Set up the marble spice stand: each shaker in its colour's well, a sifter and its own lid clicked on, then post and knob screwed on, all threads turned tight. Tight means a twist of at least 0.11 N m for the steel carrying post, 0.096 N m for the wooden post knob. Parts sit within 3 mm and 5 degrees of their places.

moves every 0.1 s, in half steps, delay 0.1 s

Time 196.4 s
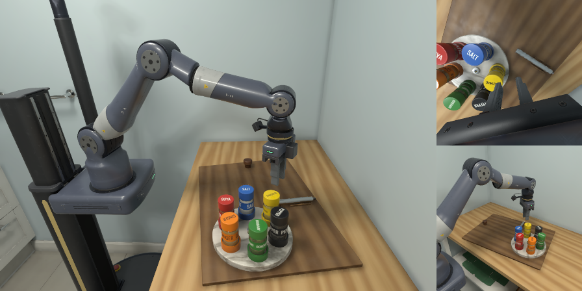C525 R537602398500600500569500573029e461517422

R534530523500578498500
R536530523500582498500
R534528521500582498500
R530526519500582498500
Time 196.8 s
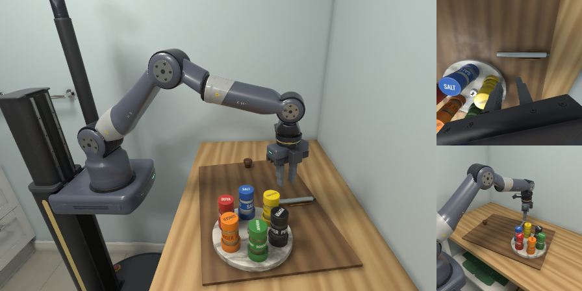C525 R545609403500600500597500523029e468524423

R530524521500584498500
R530524521502582500500
R530526521502582500500
R530524519500580498500
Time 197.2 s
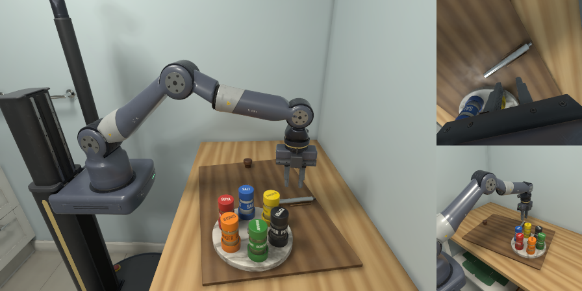C525 R552615408499600500592501462029e474533425

R530524521500582498500
R530526521500584498500
R528524519500580498500
R527522517502576500500
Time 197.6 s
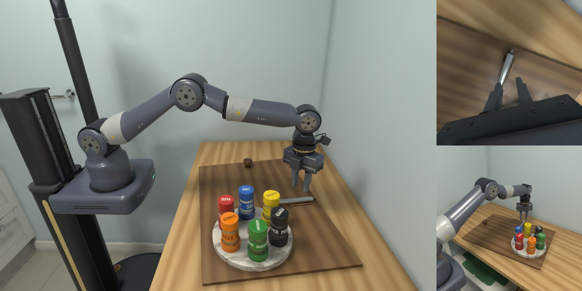C525 R559620412500600500553500415029e479542427

R523522514502568500500
R517522512500554498500
R509522507500534498500
R506524505500514500500
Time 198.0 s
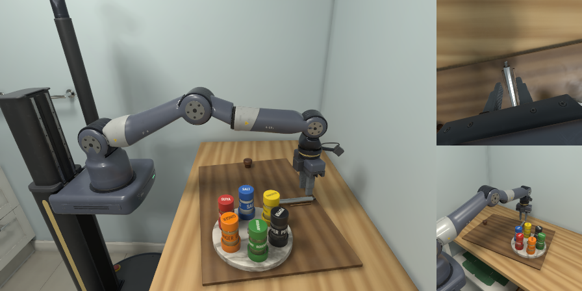C525 R564625415500600500510500401029e482551428

R502518502
R500506500
hold
hold
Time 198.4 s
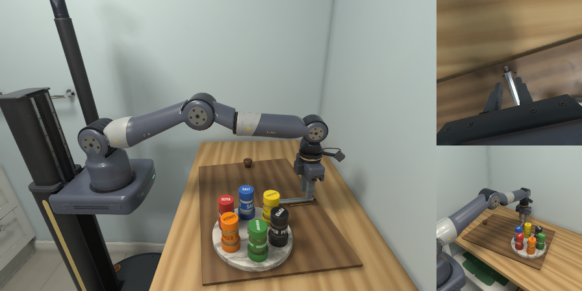C525 R565629416500600500507500400029e483554428

hold
R500502498
R500506498
R500510498
R498510500
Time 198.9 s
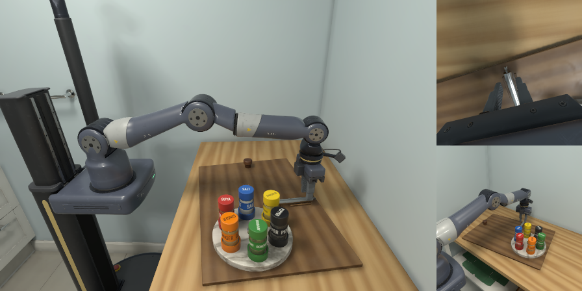C525 R565630415500600500507500400029e483556428

R498510500
R498508500
R498510500
R498510500
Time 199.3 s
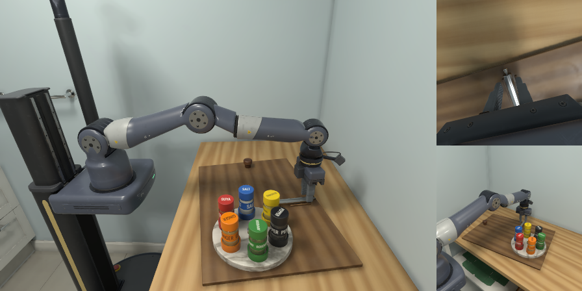C525 R565632415500600500507500400029e483557428

R498510500
R498508500
R498508500
hold
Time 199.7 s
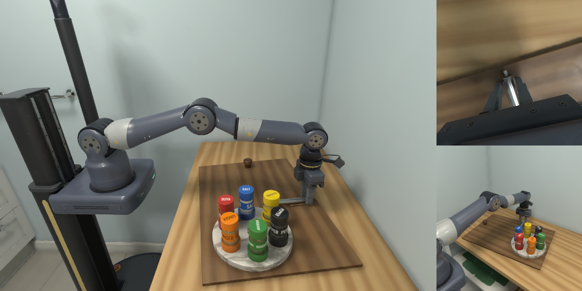C525 R565635415500600500507500400029e483558428

R498498500
hold
hold
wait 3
R498498498500500498478
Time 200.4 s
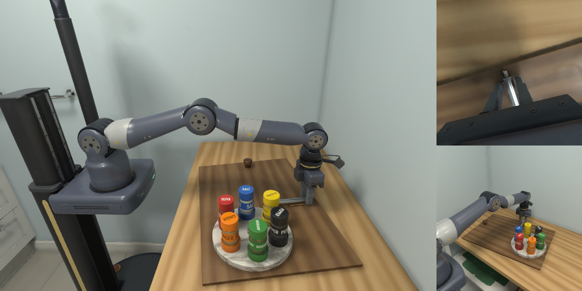C525 R565635415500600500507500400029e483558428

hold
hold
hold
hold
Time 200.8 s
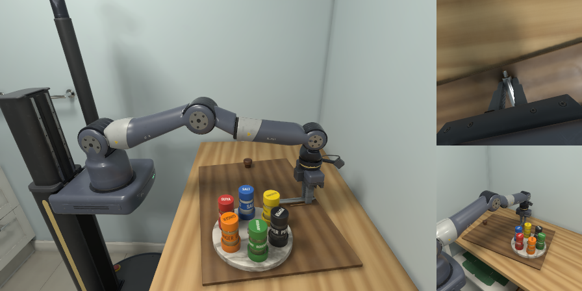C525 R566635415501600500507500400017e483557428

hold
R496494500
R494476499
R492456497501500494500
R486438495503498484500
R481428492506496474500
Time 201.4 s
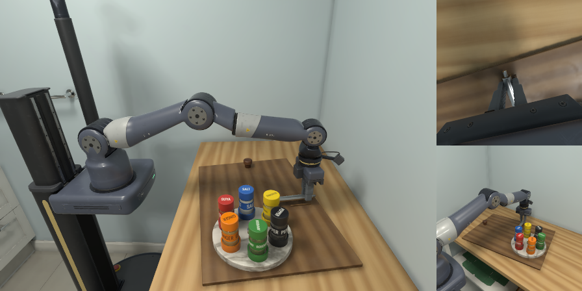C525 R565629415504600501508500400017e480545427

R475418490507496467500
R467410487508494461500
R463404485510494459500
R461402484510494457500
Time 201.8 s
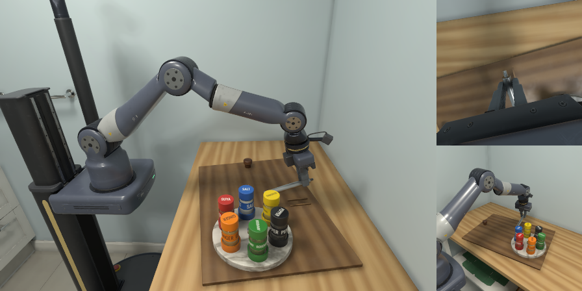C525 R559610413530595507512503401017e463517425

R459402482510494457500
R458404480510494457500
R452412471508494457500
R445420463508492457500
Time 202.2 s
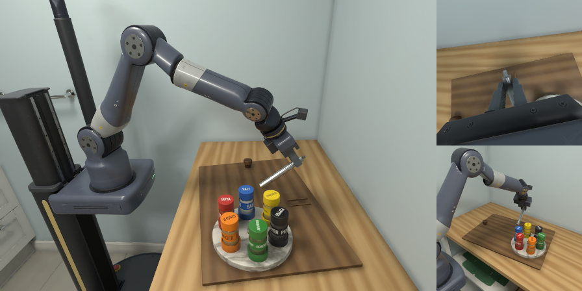C525 R551589408560579515517506402017e443501424

R438432456510492457500
R432444449510492457500
R429454443510492457500
R429460439508492455500
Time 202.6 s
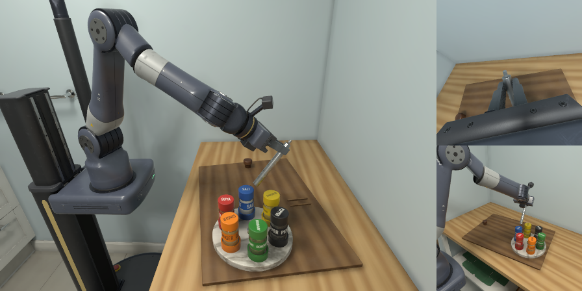C525 R537576398581554523524506403017e429494419

R430466437508494455500
R430468437508494455500
R437482446508494459500
R451502461507494465500
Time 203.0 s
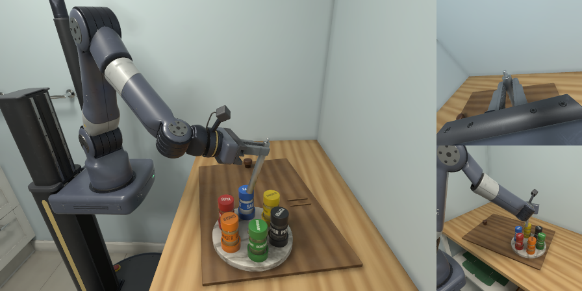C525 R521569384593523529530503405017e425496409

R468526475507496471500
R481550484506496476500
R493570493503496484500
R498582498501498492500
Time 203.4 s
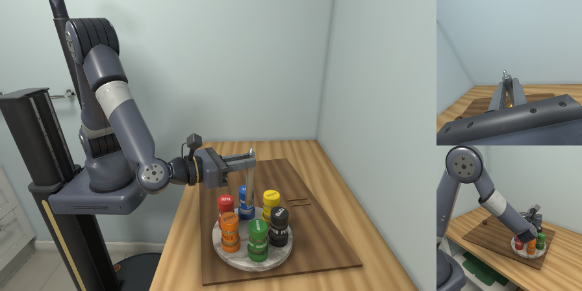C525 R515576379594502533533501406017e431506396

R498572502
R498548502
R498526502
R500510502
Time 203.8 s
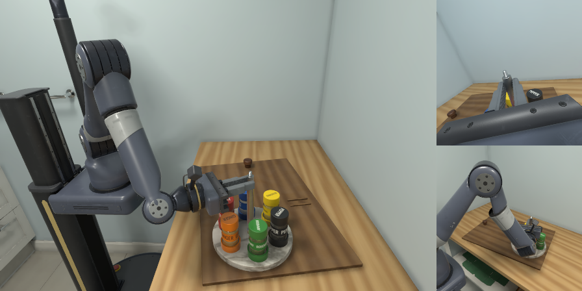C525 R515590379594500533533500406017e436514389

hold
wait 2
R498498500
R500498500
R502498504
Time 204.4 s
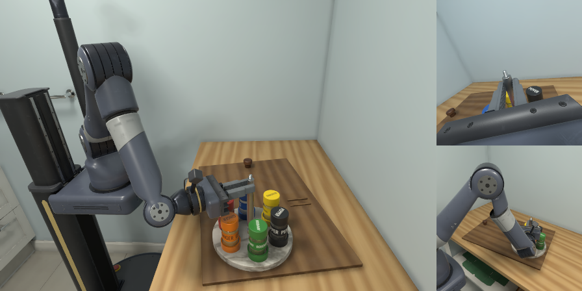C525 R515590379594500533533500406017e437514389

R503502506
R502506504
R500510502
R500510500
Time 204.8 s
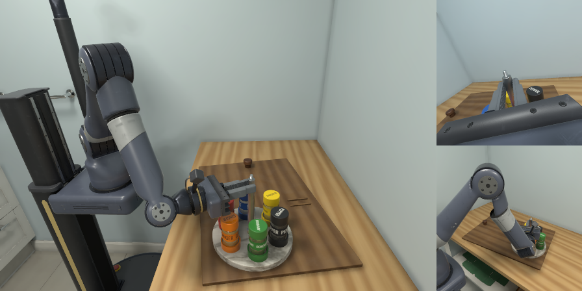C525 R516591380594500533533500406017e438515389

R500510500
R498510502
R498510502
R498508502
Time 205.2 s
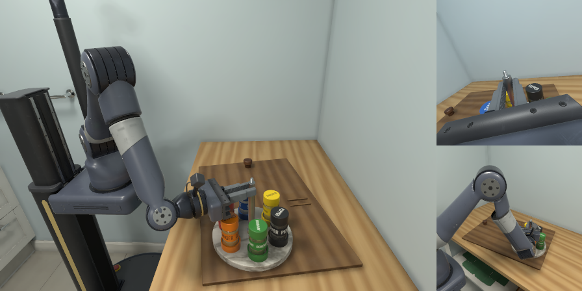C525 R516594379595500533533500405017e438517387

R500508504
R500498502500500500500
hold
hold
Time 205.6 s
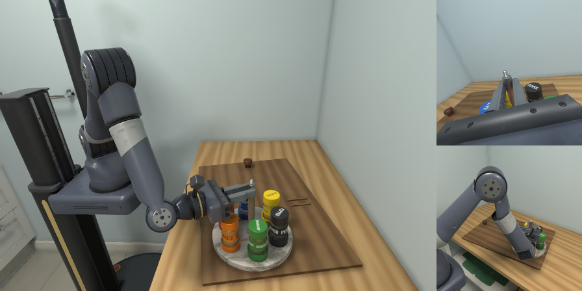C525 R516594379595500533533500405017e438517387

hold
hold
hold
R500500504500498500523
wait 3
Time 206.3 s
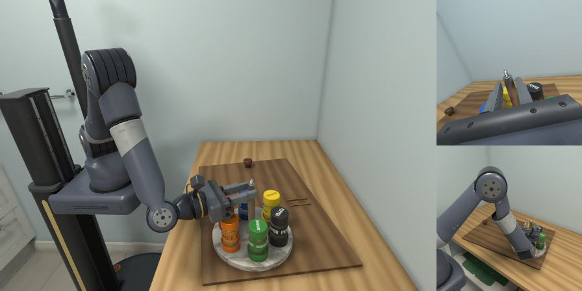C525 R516594380594500533533500406038e439517387

hold
hold
R498498502498500502500
R500496502495502510500
R500492502492502519500
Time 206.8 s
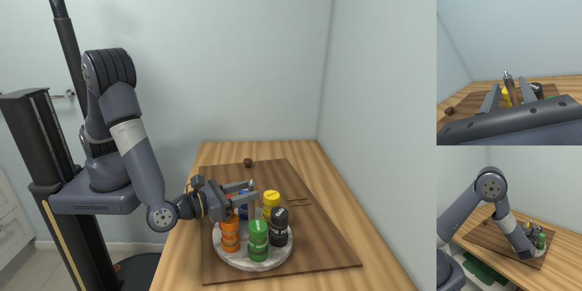C525 R516594380594501533533500406040e438515389

R500490502489500529500
R500492500489500533500
R500494500489500529500
R502494500490500525500
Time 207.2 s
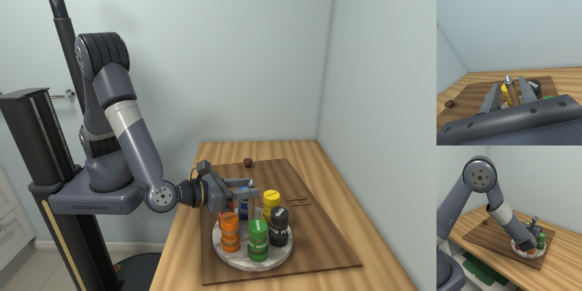C525 R516592380592523532533500406040e433506397

R502496502492500523500
R500498502492500521500
R500502500492500521500
R500502500492502521500
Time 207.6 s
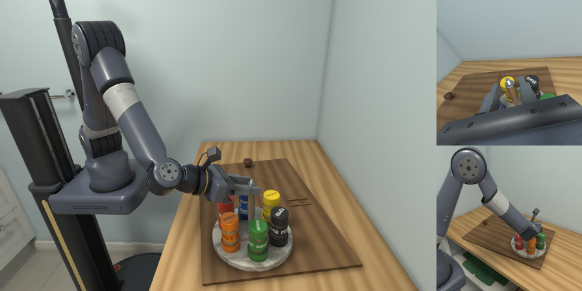C525 R517592380586541530533499406040e430502402

R498502500494502522500
R498502502494500520500
R498504500492500521500
R498504502492500521500
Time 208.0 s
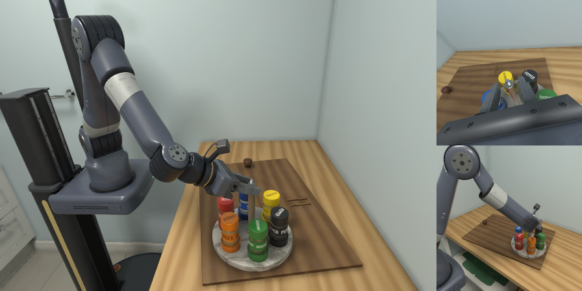C525 R517593380579555528533500406040e429499407

R498502502492500521500
R498502500492500523500
R498502500492500523500
R498504500492500523500
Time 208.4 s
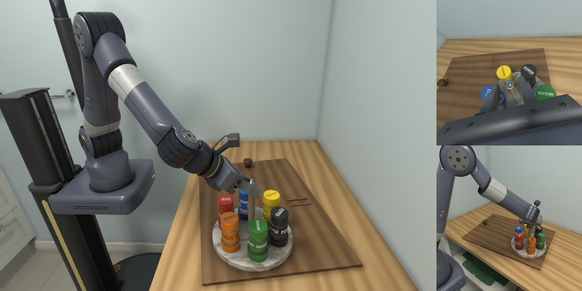C525 R516594380568569524533500406040e429497410

R498504500492500525500
R498504500489500527500
R496504500489500531500
R496504500487500537500
